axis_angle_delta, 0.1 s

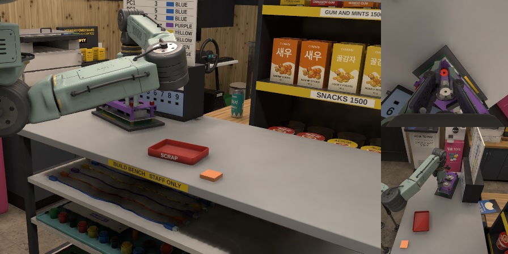R 686 156 96, 0 0 -100, -70 72 0, 13. Base. Camera -123 -876 400, 69 66 -29, 70 -72 4

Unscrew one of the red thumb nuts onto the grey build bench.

position: -0.1 0.0 0.0; rotation: 0.00 0.00 1.00 12.1; gripper: 0.8
base: 0.0 0.0 0.0
